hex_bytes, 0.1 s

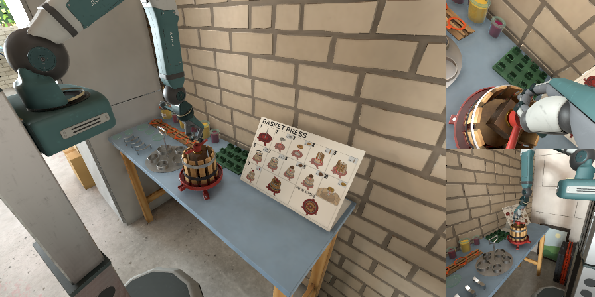R -164 498 797, -25 94 -22, 70 33 63, 0, tips 32 78 95, 30 105 123, 5 40 64. Base. Camera 1535, -4 55 84, 100 7 0

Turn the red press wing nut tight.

74D7A28237F882C882FFF80080080080480C7F3800800800800800800
